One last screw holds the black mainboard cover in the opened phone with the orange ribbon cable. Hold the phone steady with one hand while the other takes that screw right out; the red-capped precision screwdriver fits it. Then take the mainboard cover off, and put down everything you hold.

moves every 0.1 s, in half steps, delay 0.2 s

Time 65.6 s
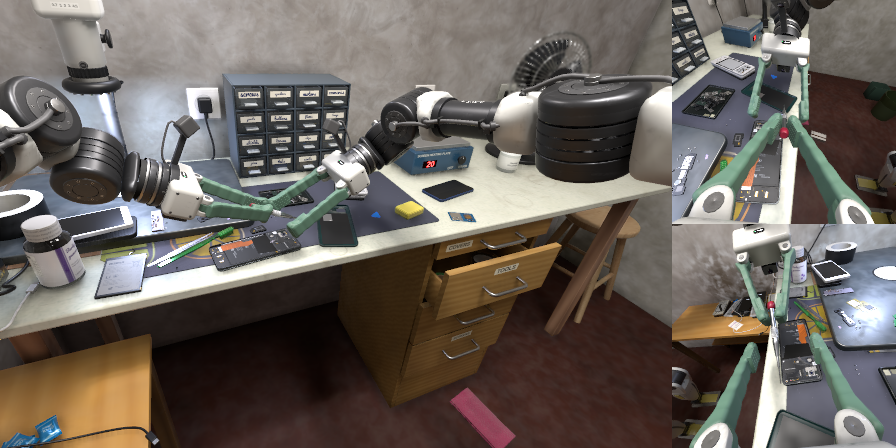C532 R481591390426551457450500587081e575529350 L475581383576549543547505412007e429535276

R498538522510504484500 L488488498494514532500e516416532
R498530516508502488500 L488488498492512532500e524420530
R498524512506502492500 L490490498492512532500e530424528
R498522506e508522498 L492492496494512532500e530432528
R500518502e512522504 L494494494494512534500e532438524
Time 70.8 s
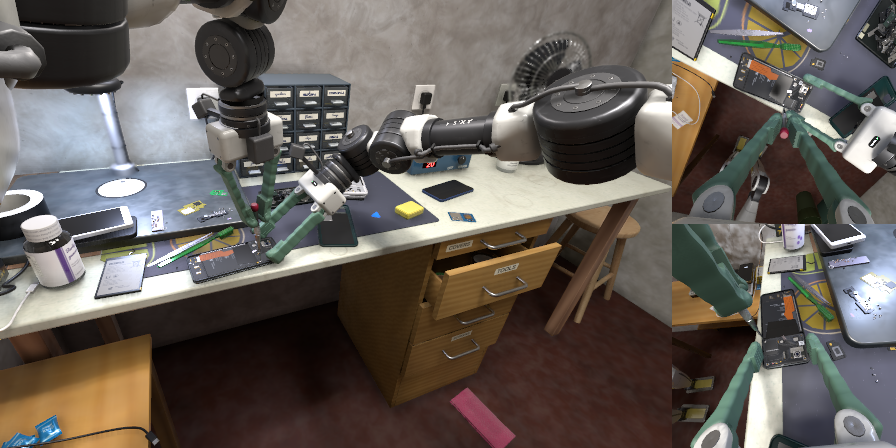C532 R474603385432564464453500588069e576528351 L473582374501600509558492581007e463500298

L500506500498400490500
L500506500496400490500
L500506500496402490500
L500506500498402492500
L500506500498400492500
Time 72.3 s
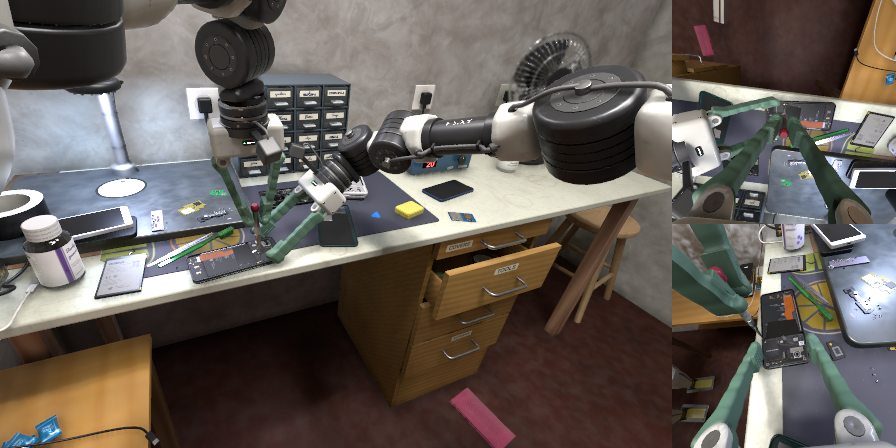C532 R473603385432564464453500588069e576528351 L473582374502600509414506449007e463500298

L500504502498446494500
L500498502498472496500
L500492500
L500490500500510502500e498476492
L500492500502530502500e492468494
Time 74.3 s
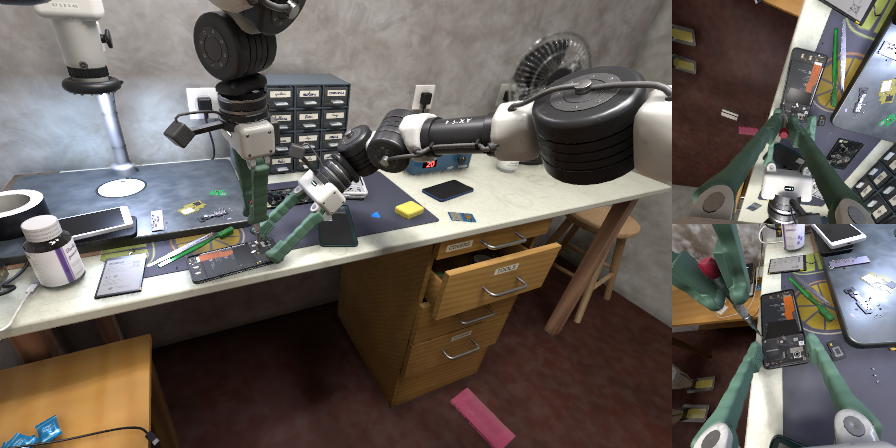C532 R473603385432564463452500588069e576529351 L473581374502600508461493592007e463490296

L500504498500582508500
L500498502502584506500e498500500
L500500502502584506500
L498502500502582506500e498504498
Re500500500 L500500500502582508500
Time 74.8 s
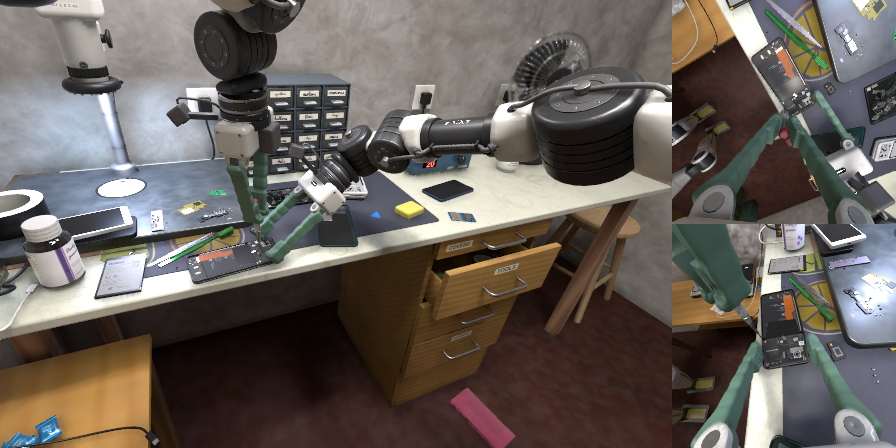C532 R473603385432564463452500588069e576528350 L473580374502600508536491593007e463490296

L500502502502582508500e500502502
L500500502502582508500
L500500502502582506500e498504500
L500500500502582506500
L500502500500582508500e504504504
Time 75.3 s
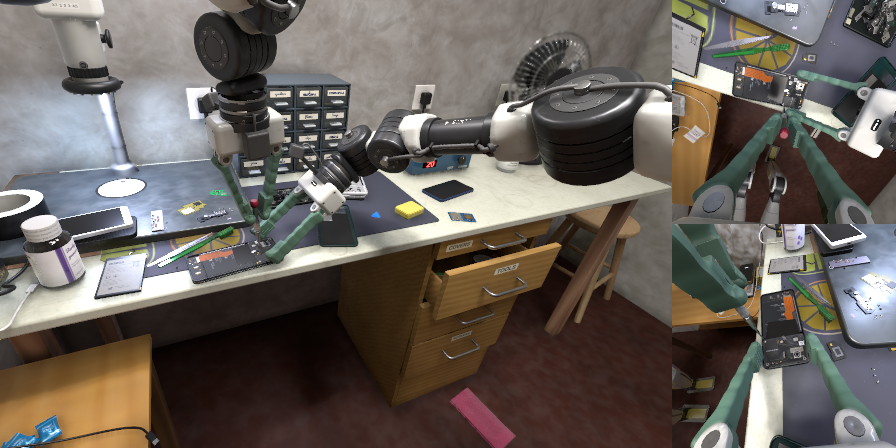C532 R473603385432564463452500588069e576528350 L473580374502600509591495541007e463490296

Re500500500 L500500502502584508500e504506502
L502502500502584506500e498506500
Re496502496 L496498500502582506500
L498502500502582508500e500500498
L502504500500582508500e504506504
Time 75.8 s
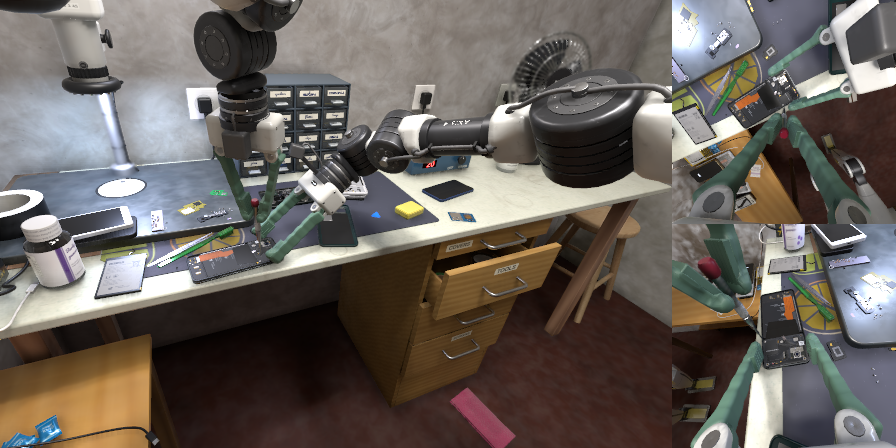C532 R473603385432564463453500588069e575529349 L473580375502600509594501466007e463490296

L500494504502582508500e502498500
L500502500500582506500
L498500502502582506500e500498502
L500502500502584508500e498504500
L500502500502584508500
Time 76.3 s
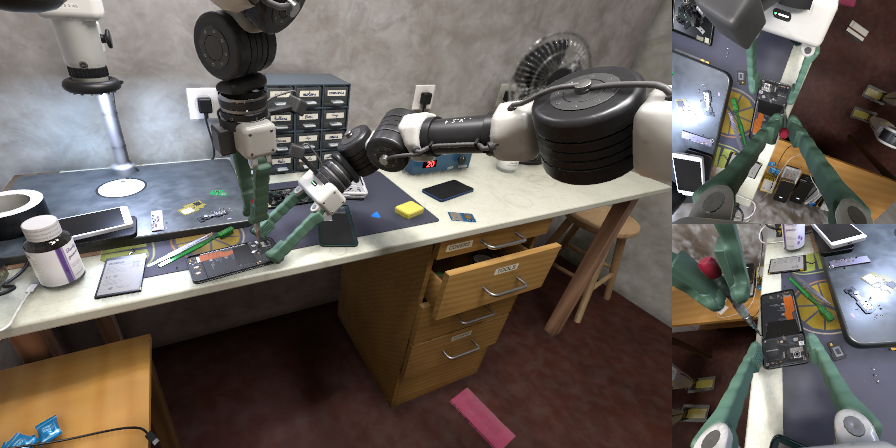C532 R473603385432564463452500588069e576529350 L473580375502600508544507411007e463490296

L500500500500570506500e502500502
Re504500502 L500500500500542502500
L500502500500518500500
hold
hold
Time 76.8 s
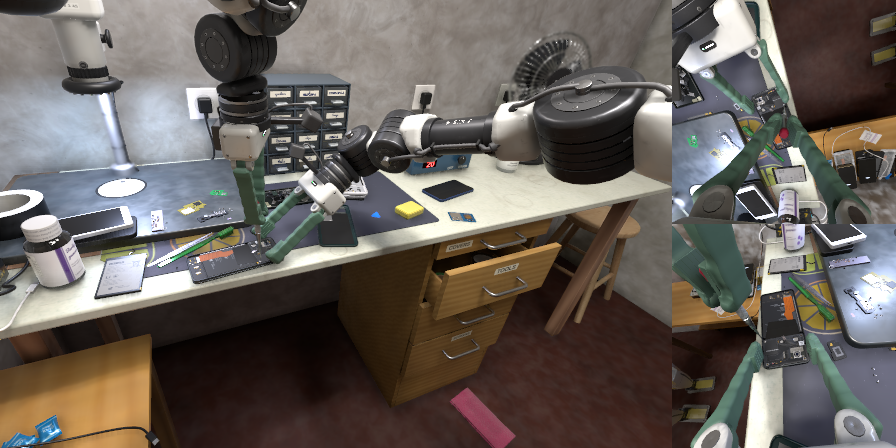C532 R473603385432564463452500588069e576528350 L473580375502600509495509401007e463489296

hold
L500502502
L500506500
L500510500
L500512500
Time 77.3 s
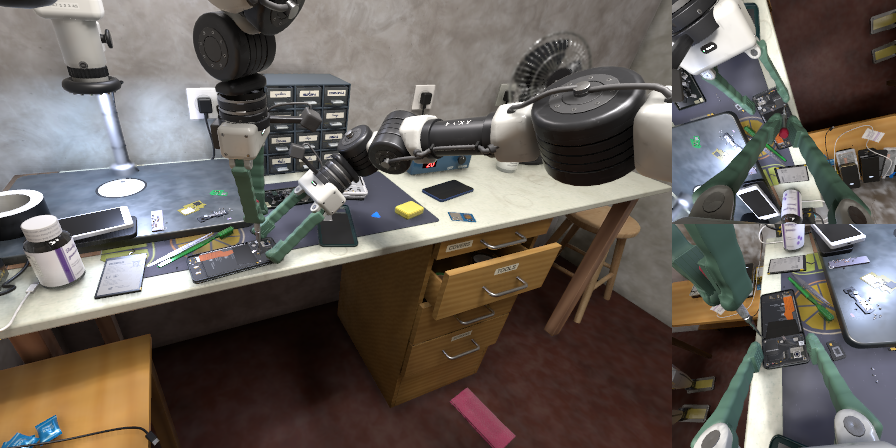C532 R473603385432564463453500588069e576529350 L473581374502600508495509401007e463490296

L500510500500498500500
L500506500500490500500
L500506500498460496500
L498504502498426494500
L498504502498404492500
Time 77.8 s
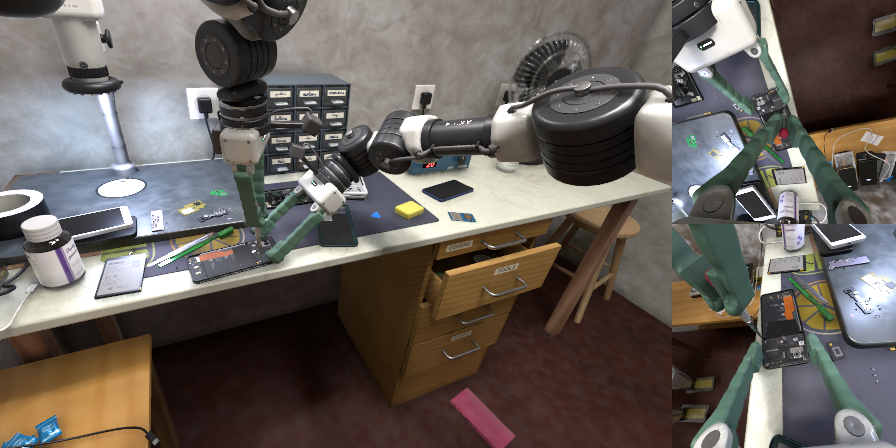C532 R473603385432564464453500588069e576529350 L473582374502600509501509400007e463491296

L498504500498396490500
L498504500498392490500
L500506500498392490500
L500504500496396490500
L500504500496402490500
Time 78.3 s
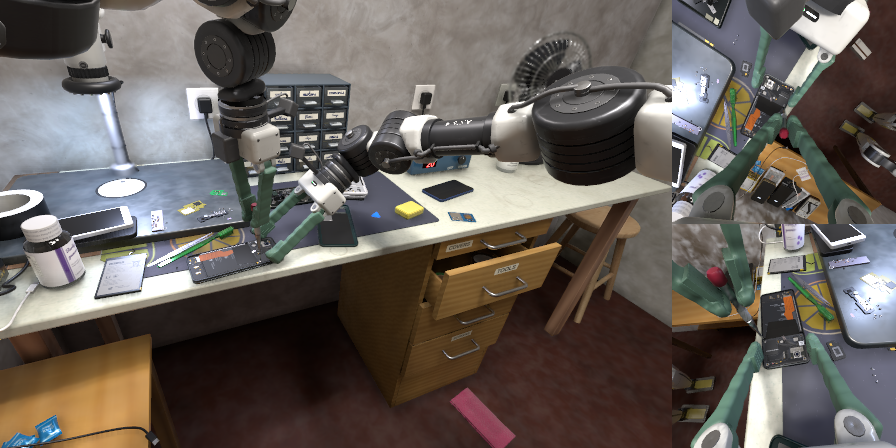C532 R473603385432564464453500588069e576528350 L473582374502600509579504439007e462496297

L500506500498402492500
L500506500498402492500
L500504500498402490500
L500504500496404490500
L500506500496404490500
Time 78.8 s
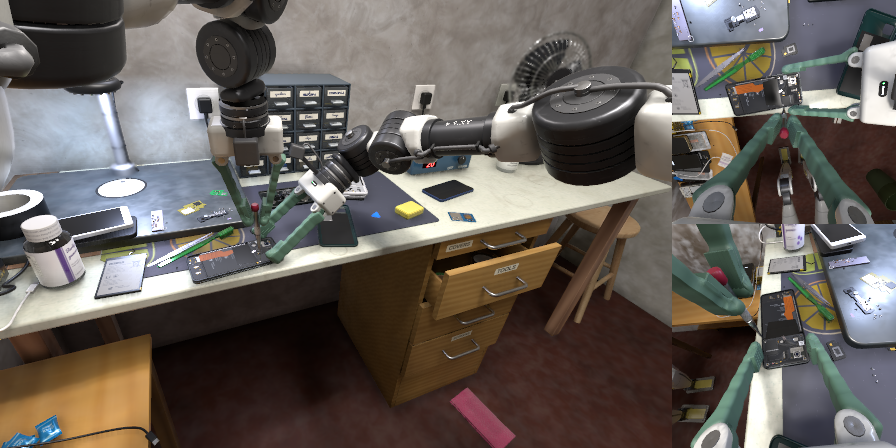C532 R473603385432564464453500588069e576528351 L473582374502600509594495534007e463500298

L500504500498404492500
L500504498498404492500
L500506500498404490500
L500504500496402490500
L500504500496402490500
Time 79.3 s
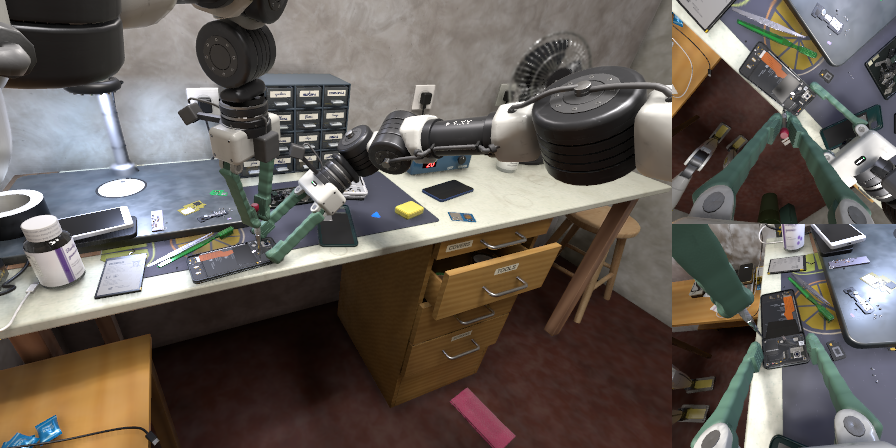C532 R473603385432564464453500588069e576528351 L473582374502600509533491594007e462500298

L500504500498404492500
L500504500498404492500
L498504500496402490500
L500504500496402490500
L500504500498400490500
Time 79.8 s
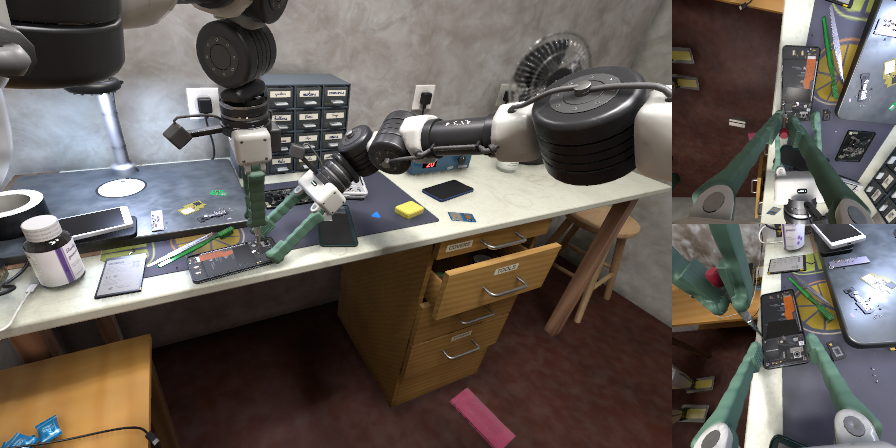C532 R473603385432564464453500588069e576528351 L473582374502600509447493584007e463500298

L500504498498400492500
L500506500496400490500
L500506500496402490500
L500504500498402490500
L500504500498400490500
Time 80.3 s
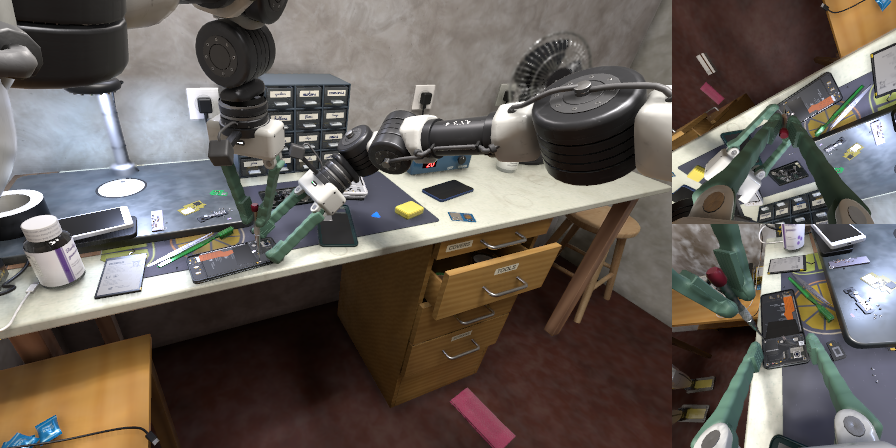C532 R473603385432564464452500588069e576528350 L473582374502600509400501509007e463500298

L500506500498400490500
L502504500498402490500
L500504500498412492500
L500504502498432492500
L500502502498456496500
